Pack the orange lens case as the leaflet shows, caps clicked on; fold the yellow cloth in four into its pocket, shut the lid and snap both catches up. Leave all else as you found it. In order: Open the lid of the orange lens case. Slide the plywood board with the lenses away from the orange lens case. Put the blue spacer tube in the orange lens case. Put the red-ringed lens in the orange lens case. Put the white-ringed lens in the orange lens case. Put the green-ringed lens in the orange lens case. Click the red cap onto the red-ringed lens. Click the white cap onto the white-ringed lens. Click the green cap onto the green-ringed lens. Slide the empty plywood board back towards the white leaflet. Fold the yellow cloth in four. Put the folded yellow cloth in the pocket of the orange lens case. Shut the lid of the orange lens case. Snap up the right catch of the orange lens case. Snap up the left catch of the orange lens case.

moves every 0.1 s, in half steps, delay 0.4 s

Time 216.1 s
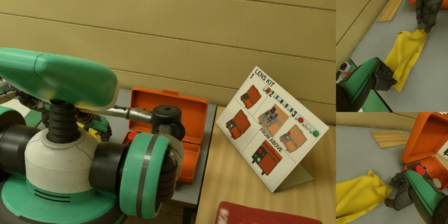C538 R443728506476596512587516546042t514519625i521575626m504575625r487575622l472577610e512672459 L396734520492599486433484428000t513459624i521451625m505452625r487453622l473451609e333678443

R502494500
hold
hold
R501502506490508509500t501503500i500499500m500499500r500497500l500498500
R503506514479516517500t501510498i500495499m500497499r500496500l500496500
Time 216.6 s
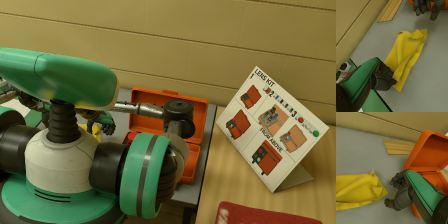C538 R446722505476597507574514566043t514518625i521576625m504576625r487577622l472579610e520667458 L396734520492599486433484428000t513459624i521451625m505452625r487453622l473451609e333678443

R504510518474522522500t501503500i500498500m500499500
R504510516474522522500t501512498i500494499m500496499r500497500l500497500
R504508516476522522500t500498500i500499500m500499500l500499500
R503508514476520520500t500503500i500498500m500499500r500497500l500497500
R503510514476520520500t501512497i500493499m500496499
